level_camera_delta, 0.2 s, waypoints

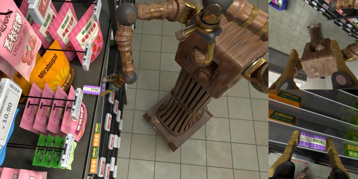R -194 1080 474, -79 62 2, 2 0 100, 79. L 201 610 409, 0 100 0, -64 0 77, 100. Camera 2208, -1 92 39, 100 1 0

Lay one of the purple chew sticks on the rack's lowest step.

R500505500500500500490 L500500500500500500500
